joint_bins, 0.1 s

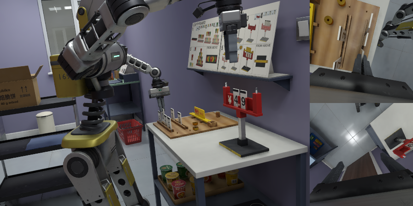R joints 122 34 -109 71 -66 98 -146, 516 -230 407, 0 0 -100, 0 100 0, 110. L joints 78 118 -111 120 94 -53 111, 200 445 106, 12 -24 -96, -90 -44 0, 4. Torso joints 462. Base. Camera 433 -1058 465, -17 96 -20, 98 15 -11

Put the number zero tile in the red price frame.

128 128 128 128 128 128 128 255 131 126 141 127 133 114 132 0 128 128 128 128
